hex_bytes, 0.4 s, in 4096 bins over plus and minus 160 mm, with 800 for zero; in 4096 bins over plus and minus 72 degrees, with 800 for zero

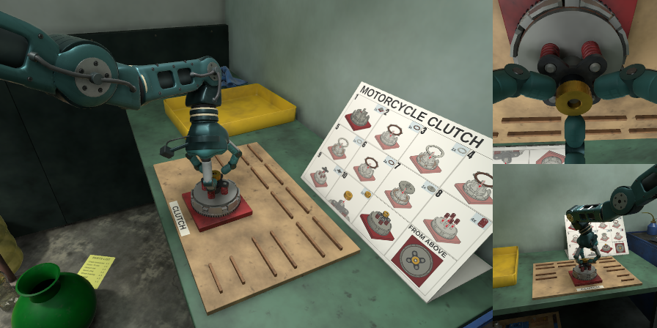R -71 441 600, 10 99 12, 4 -13 99, 35, tips 0 -26 136, 23 13 136, -22 13 136. Base. Camera 546, 1 56 83, 100 -1 0

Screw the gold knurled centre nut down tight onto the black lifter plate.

8167F681284C8A92B5C29800800800800800800800800800800800800
